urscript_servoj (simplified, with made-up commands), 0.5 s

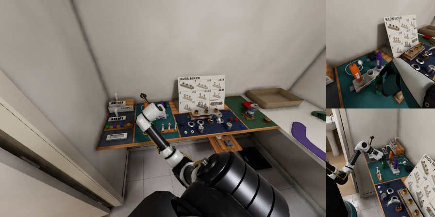R joints 16 16 109 -22 -91 96, 502 -409 133, 57 0 -82, -1 -100 0, 9, tips 15 30 124, 16 63 125, 6 43 73, -10 40 65, -21 40 58. Torso joints 376. Base. Head -44 39. Camera 63 -64 636, 55 -54 -64, -69 -72 1
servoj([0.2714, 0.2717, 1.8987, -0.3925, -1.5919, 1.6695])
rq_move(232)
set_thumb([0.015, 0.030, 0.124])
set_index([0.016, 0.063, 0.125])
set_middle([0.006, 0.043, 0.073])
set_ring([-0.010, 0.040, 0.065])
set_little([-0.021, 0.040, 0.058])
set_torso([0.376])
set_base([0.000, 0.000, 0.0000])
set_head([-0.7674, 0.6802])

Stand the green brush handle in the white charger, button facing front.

servoj([0.4878, 0.2160, 1.6726, -0.5677, -1.6965, 1.7774])
rq_move(255)
set_thumb([0.017, 0.050, 0.118])
set_index([0.018, 0.046, 0.119])
set_middle([0.006, 0.044, 0.067])
set_ring([-0.010, 0.040, 0.059])
set_little([-0.020, 0.040, 0.055])
set_base([0.000, 0.000, 0.0002])
set_head([-0.7645, 0.6796])
